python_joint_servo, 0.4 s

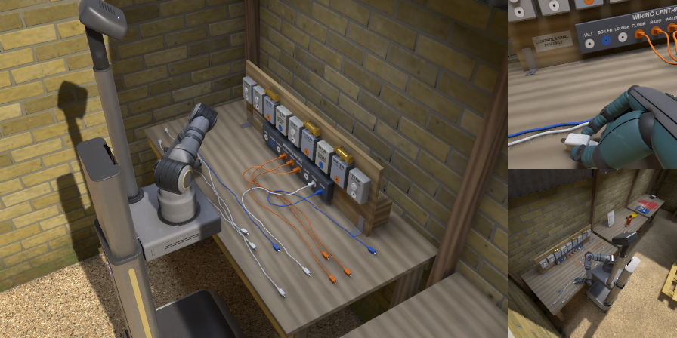R joints -37 69 38 122 41 -89 41, 270 376 21, 37 73 -58, 90 -45 0, 5, tips 13 25 105, 14 49 106, 5 36 62. Torso joints 583. Base. Camera -296 -1196 1318, 37 68 -63, 87 -49 -1
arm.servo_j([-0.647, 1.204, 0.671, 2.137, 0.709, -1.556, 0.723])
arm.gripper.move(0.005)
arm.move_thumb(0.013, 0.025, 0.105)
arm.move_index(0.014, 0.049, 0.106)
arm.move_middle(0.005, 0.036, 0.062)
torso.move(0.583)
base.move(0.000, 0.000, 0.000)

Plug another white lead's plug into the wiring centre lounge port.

arm.servo_j([-0.592, 1.118, 0.746, 2.201, 0.754, -1.553, 0.675])
arm.gripper.move(0.000)
arm.move_thumb(0.014, 0.037, 0.101)
arm.move_index(0.016, 0.038, 0.102)
arm.move_middle(0.005, 0.036, 0.057)
torso.move(0.585)
